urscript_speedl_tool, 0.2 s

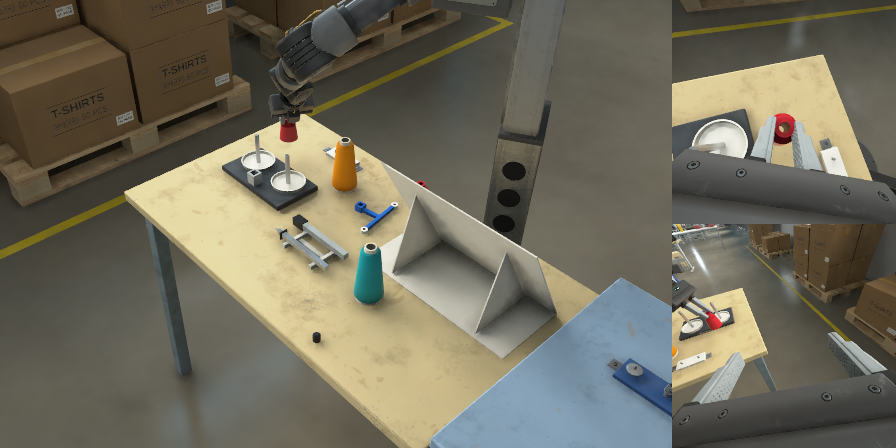R 48 960 2150, -84 42 -34, -42 -10 90, 110. L -125 1090 1759, -14 82 56, 97 0 24, 22. Camera 1211, 0 64 77, 100 -1 0

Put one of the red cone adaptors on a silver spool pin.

speedl(in_tool([0.000, 0.000, 0.000, 0.00, 0.00, 0.00]), a=5) # right
rq_move(0) # right
speedl(in_tool([0.056, -0.124, -0.187, 0.17, 0.04, -0.30]), a=5) # left
rq_move(225) # left
